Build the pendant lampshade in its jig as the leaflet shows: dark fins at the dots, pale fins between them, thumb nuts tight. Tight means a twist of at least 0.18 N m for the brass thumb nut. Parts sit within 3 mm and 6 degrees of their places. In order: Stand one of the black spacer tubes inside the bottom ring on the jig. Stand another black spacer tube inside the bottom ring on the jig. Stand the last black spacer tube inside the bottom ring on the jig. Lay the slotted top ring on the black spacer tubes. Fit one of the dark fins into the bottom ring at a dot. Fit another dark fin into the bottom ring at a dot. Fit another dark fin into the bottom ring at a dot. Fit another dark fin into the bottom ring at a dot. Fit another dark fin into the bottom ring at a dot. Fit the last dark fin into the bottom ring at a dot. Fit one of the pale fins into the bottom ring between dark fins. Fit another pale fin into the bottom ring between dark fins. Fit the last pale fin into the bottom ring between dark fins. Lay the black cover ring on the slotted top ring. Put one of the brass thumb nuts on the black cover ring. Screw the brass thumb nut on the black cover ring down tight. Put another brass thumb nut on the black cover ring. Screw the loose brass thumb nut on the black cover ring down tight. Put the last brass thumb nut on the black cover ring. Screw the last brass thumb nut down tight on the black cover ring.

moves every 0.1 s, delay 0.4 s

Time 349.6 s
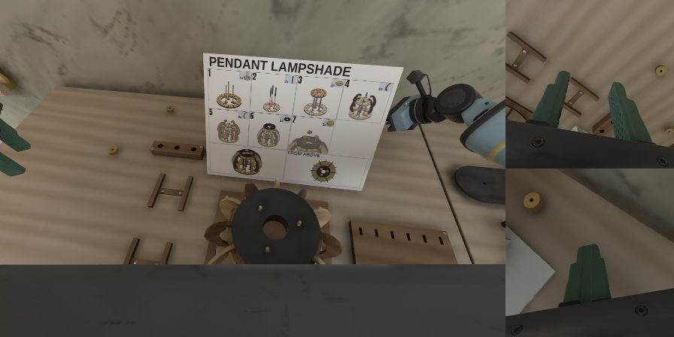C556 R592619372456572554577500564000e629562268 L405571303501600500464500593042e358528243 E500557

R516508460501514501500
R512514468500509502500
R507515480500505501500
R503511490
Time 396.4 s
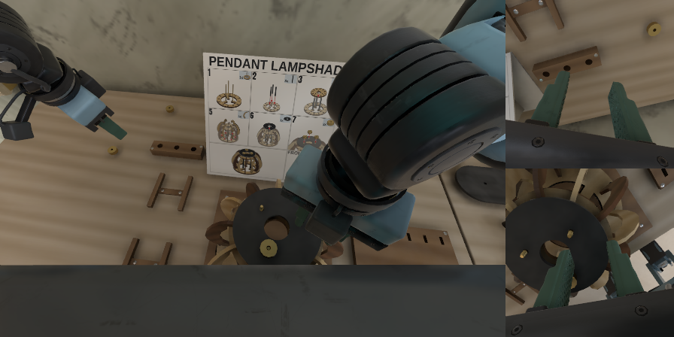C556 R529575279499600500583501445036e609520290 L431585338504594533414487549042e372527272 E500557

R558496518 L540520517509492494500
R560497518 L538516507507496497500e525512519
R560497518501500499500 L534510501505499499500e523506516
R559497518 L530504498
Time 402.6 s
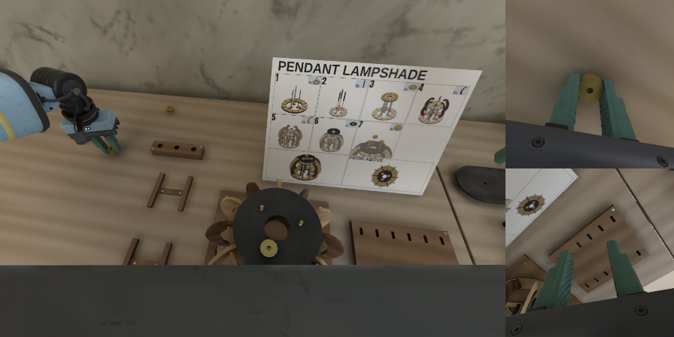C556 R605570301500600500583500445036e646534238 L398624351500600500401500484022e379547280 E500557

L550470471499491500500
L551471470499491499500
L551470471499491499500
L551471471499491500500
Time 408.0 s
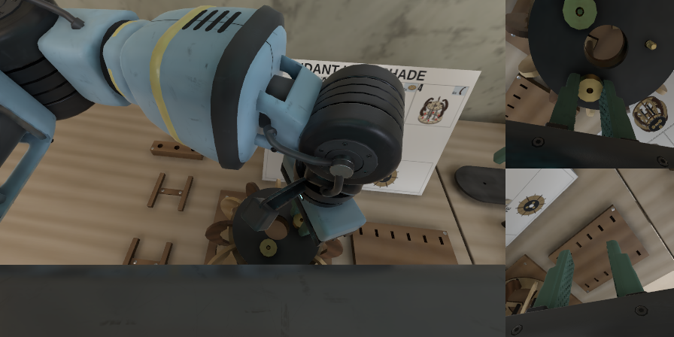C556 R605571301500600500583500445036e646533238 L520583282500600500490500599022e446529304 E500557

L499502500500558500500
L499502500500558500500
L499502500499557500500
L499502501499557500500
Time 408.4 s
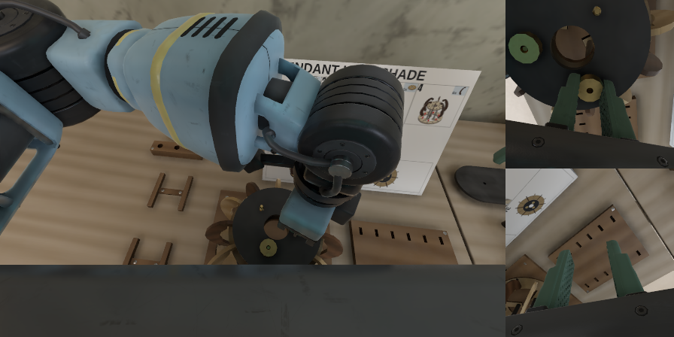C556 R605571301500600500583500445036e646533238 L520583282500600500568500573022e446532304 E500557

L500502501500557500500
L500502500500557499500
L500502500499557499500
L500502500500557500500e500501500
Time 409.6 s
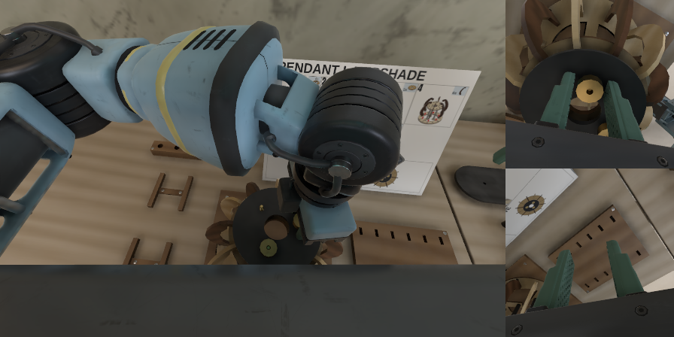C556 R605571301500600500583500445036e646533238 L519584282500600500506500400032e446536304 E500557

L500500500500444500500
L500500500500442500500
L500500500500441500500e499494500
L500500500500441500500
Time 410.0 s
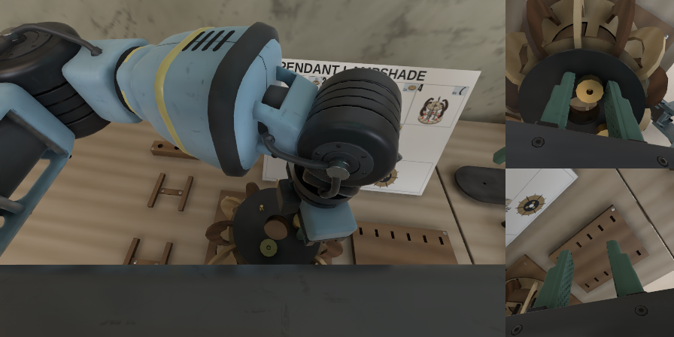C556 R605571301500600500583500445036e646533238 L519584282500600500531500405032e446536304 E500557

L500500500500442501500
L500500500500442501500
L500500500500442500500
L500500500500442500500
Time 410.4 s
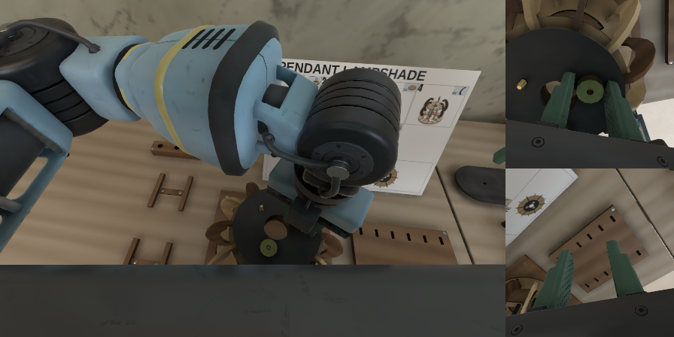C556 R605571301500600500583500445036e646533238 L519584282500600500593500464032e446534304 E500557

L500500500500442501500
L500500500500442501500e499493500
L500500500500441500500
L500500500500441500500
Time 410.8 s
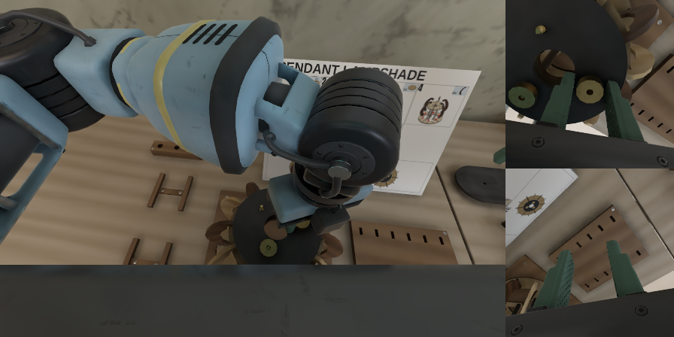C556 R605571301500600500583500445036e646533238 L519584282500600500587500550032e446533304 E500557

L500500500500442501500
L500500501500442501500
L500500500500442500500
L500500500501442500500e499490499
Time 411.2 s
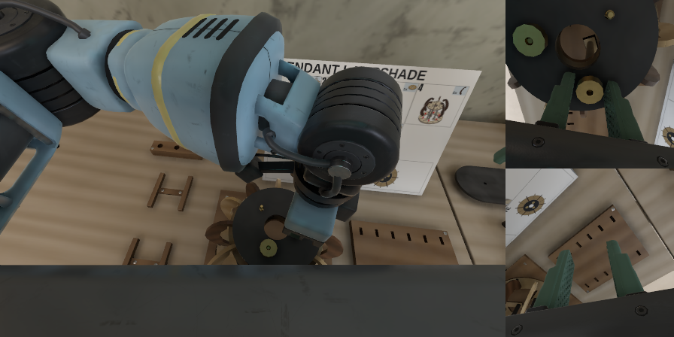C556 R605571301500600500583500445036e646533238 L519584282500600500516500599032e446530304 E500557

L500500500500441501500
L500500500500442501500
L500500500500442501500
L500499500500442500500
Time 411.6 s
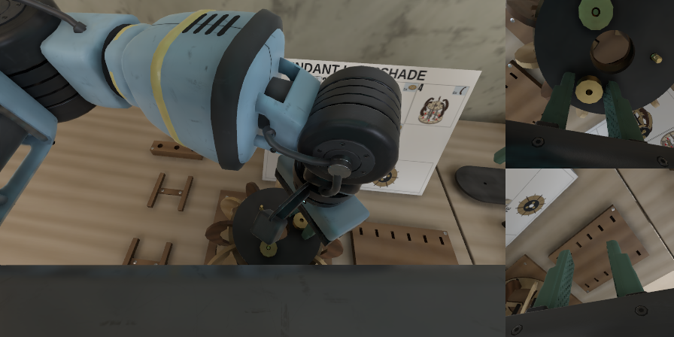C556 R605571301500600500583500445036e646533238 L519584282500600500433500575032e445527304 E500557

L500500500500442500500
L500500500500446501500
L500500500500467501500
L500500500500488500500
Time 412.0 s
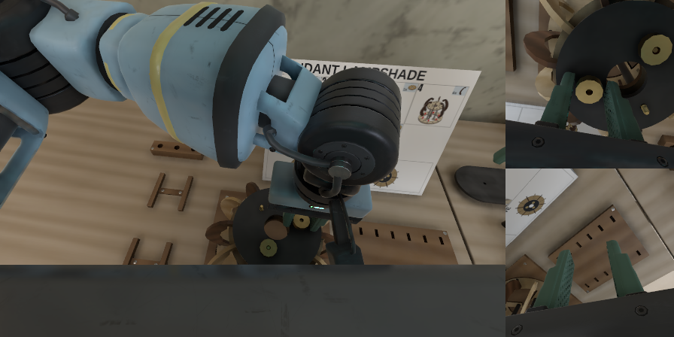C556 R605571301500600500583500445036e646533238 L519584282500600500400500495032e446524303 E500557

hold
hold
L500499500500496500468
hold
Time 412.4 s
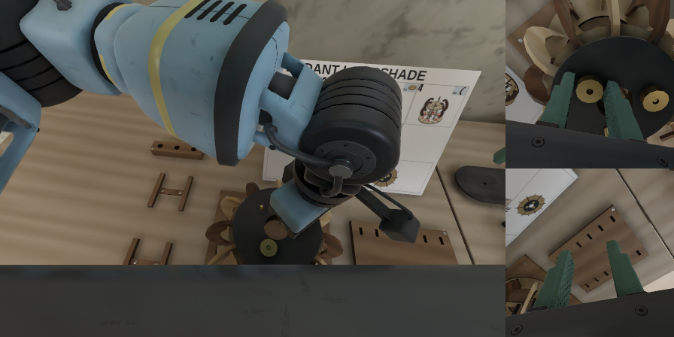C556 R605571301500600500583500445036e646533238 L519584282500600500422500437032e446523303 E500557

L500499500500519500500
L500499500500545500500
L500499500500556500500
L500499500500558499500e499505501
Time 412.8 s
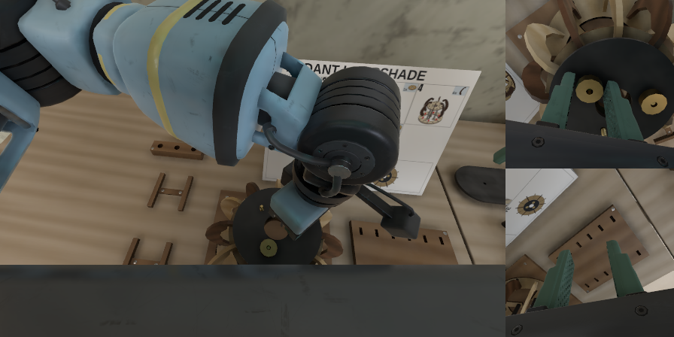C556 R605571301500600500583500445036e646533238 L519584282500600500425500434022e446523303 E500557

L500499500500559499500
L500499500500559499500
L500499500500559499500
L500499500500558499500
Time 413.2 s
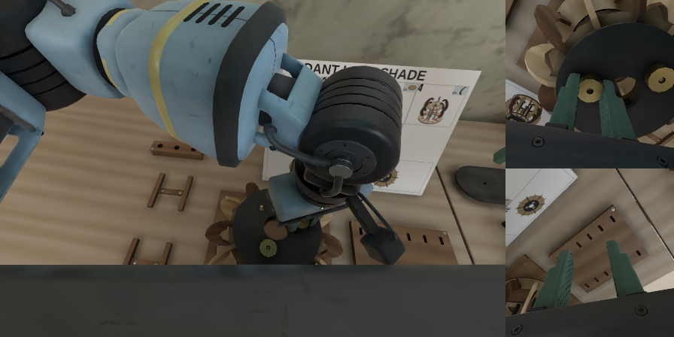C556 R605571301500600500583500445036e646533238 L519584282500600500400500494022e446525303 E500557

L500499500499558499500
L500499500499557499500
L500500500499556499500
L499500499499556499500e499502500
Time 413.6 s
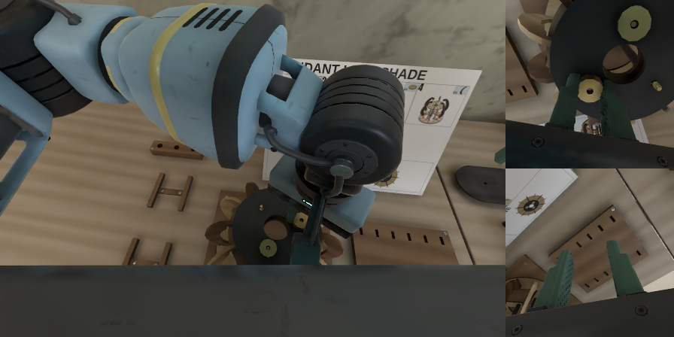C556 R605570301500600500583500445036e646533238 L520583282500600500432499574022e446528304 E500557

L499499500500557499500
L499499500500557499500
L500499500499556500500
L500500500499556500500
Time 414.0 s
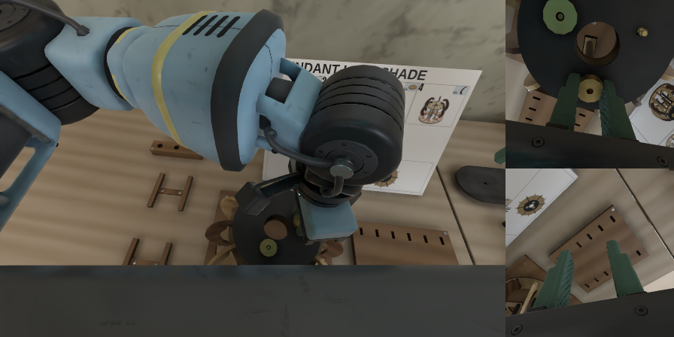C556 R605570301500600500583500445036e646533238 L520583282500600500512500599022e446530304 E500557

L500499500500556499500
L500499500500555499500
L500499500499555499500
L500499500499556499500
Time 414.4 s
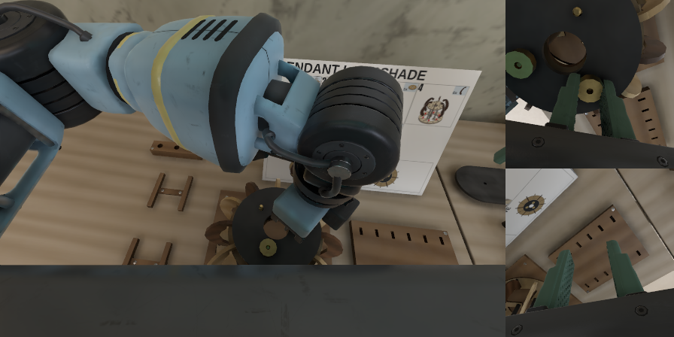C556 R605571301500600500583500445036e646533238 L520584282500600500583500556022e446532304 E500557

L500499500500557499500
L500499500500556499500
L500499500500556499500
L501499499500556499500
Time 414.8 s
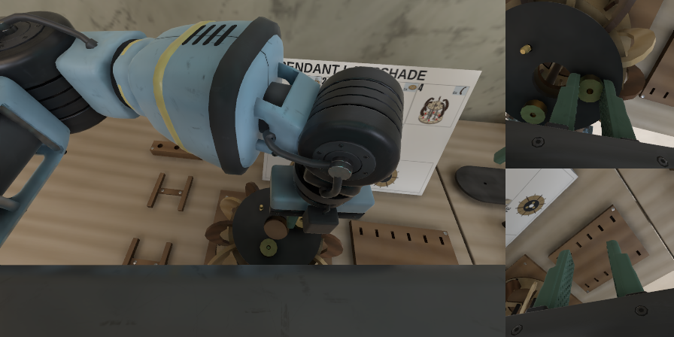C556 R605571301500600500583500445036e646533238 L519584282500600500597500475022e446535304 E500557

L501499499500549499510
L500499500499528499500
hold
L500501500500501500500
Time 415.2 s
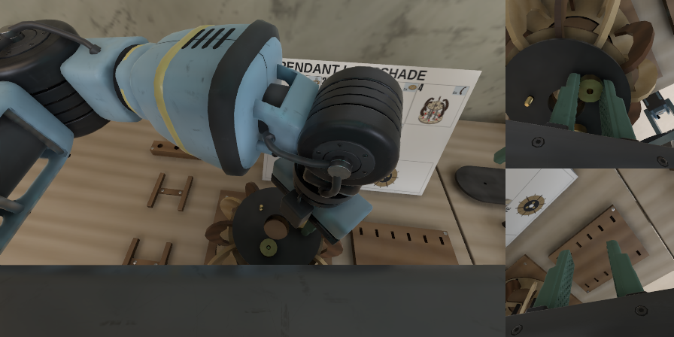C556 R605571301500600500583500445036e646533238 L519584282500600500544500410022e446536304 E500557

L500501500500493500500
L500500500500470500500e499495500
L500500500500450501500
L500500500500443501500
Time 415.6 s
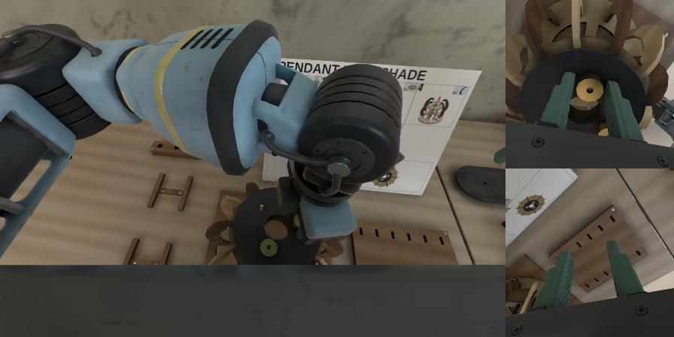C556 R605571301500600500583500445036e646533238 L519583282500600500510500401032e446537304 E500557

L500500500500442500500
L500500500500441500500
L500500500500441501500
L500500500500441501500
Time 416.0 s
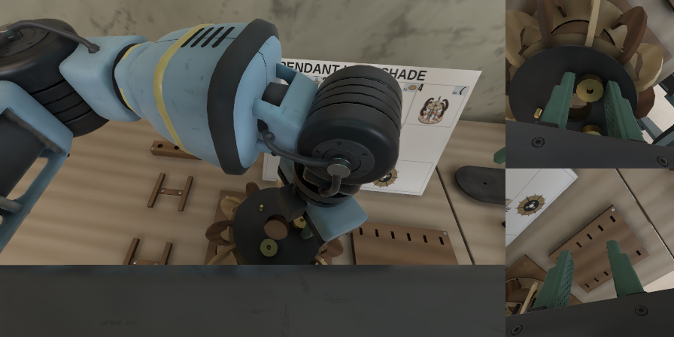C556 R605571301500600500583500445036e646533238 L519584282500600500559500419032e446535304 E500557

L500500500500442500500
L500500500500442500500e498494500
L500500500500442501500
L500500500500442501500
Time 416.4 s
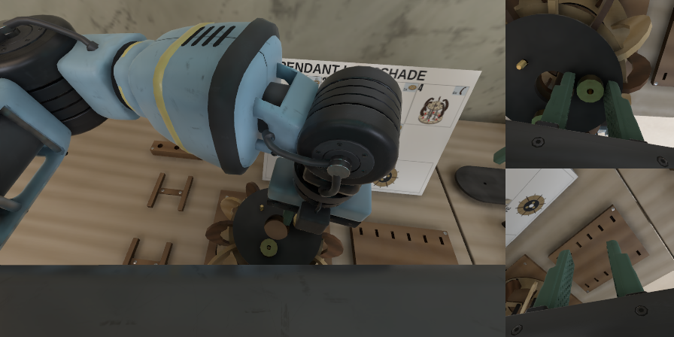C556 R605571301500600500583500445036e646533238 L520584282500600500600500495032e446534304 E500557

L500500500500442500500
L500500500500442500500
L500500500500442501500
L500500500500442501500e501491499
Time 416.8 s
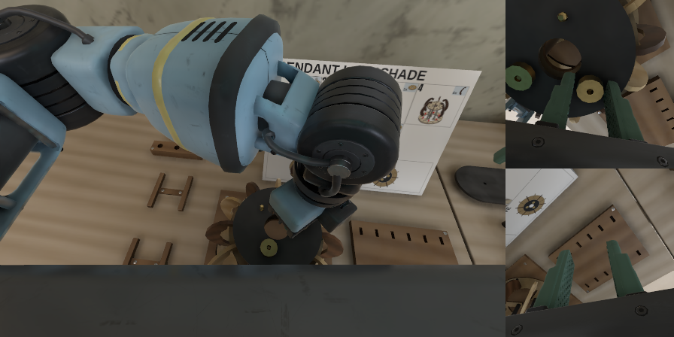C556 R605571301500600500583500445036e646533238 L520584282500600500567500574032e446532304 E500557

L500500500500441500500
L500499500501441500500
L500500500500442501500
L500500500500442501500
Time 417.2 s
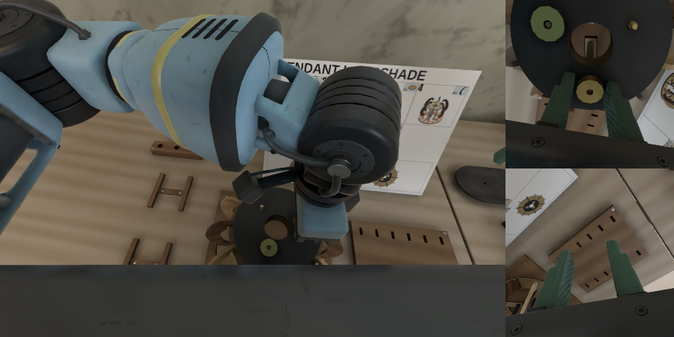C556 R605571301500600500583500445036e646533238 L520584282500600500485500599032e446529304 E500557

L500500500500442501500
L500500500500442500500
L500500500500442500500
L499500500500441501500e501489498
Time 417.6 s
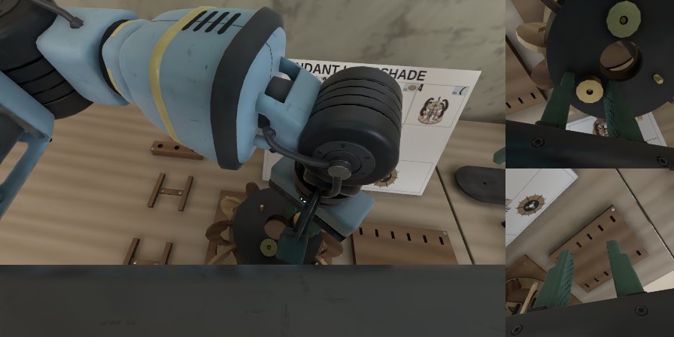C556 R605571301500600500583500445036e646533238 L520584282500600500414500550032e446527304 E500557

L500500500500448501500
L500500500500471500500
L500500500
hold
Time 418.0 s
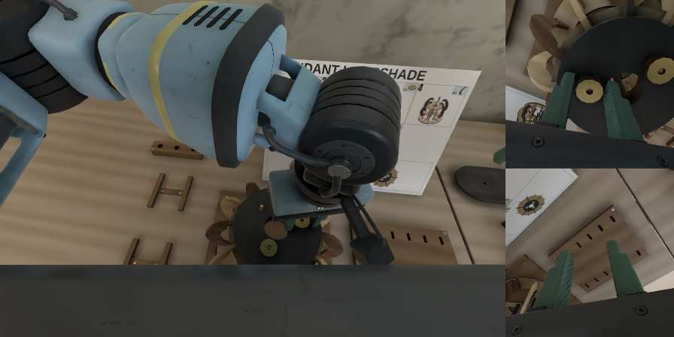C556 R605571301500600500583500445036e646533238 L519584282500600500406500465032e446524303 E500557

hold
L500499500500502500468
L501499501500507500500
L500499501500527500500
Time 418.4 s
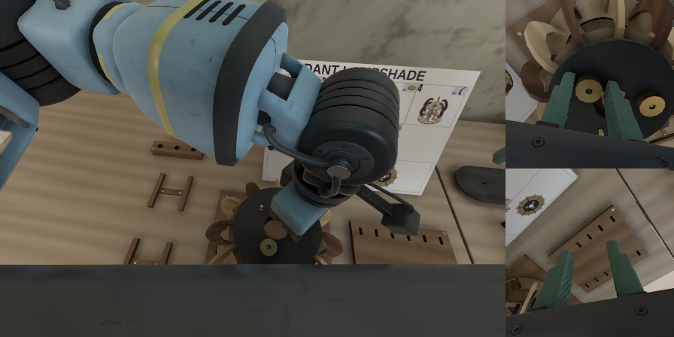C556 R605571301500600500583500445036e646533238 L519584282500600500426500433032e446523303 E500557

L500500500500548500500
L500500500500557499500
L500500500500559499500
L500500500500559499500
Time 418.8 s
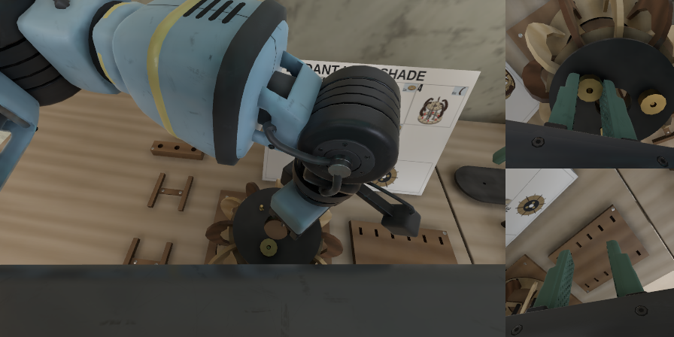C556 R605571301500600500583500445036e646533238 L520584282500600500419500441022e446523303 E500557

L500500500500558499500
L500500500500558499500
L500500500500558499500
L500500500500558499500
